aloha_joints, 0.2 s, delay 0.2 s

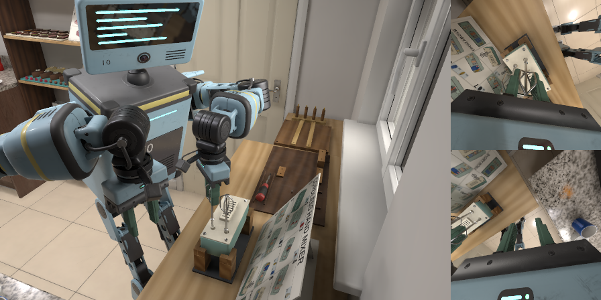R joints 137 51 -102 97 112 -100 46, 462 -293 323, 1 1 -100, 0 -100 -1, 39. L joints 120 0 -90 78 -75 93 -36, 443 -71 247, 0 0 -100, -91 41 0, 24. Torso joints 484. Base. Camera 880 -534 760, -56 66 -50, 75 66 2
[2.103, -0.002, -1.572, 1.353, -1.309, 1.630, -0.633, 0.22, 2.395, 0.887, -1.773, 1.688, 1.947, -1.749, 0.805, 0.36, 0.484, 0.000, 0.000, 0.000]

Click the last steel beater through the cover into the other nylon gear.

[2.067, 0.002, -1.598, 1.378, -1.339, 1.594, -0.621, 0.00, 2.394, 0.886, -1.773, 1.685, 1.947, -1.749, 0.803, 0.36, 0.484, 0.000, 0.000, 0.000]
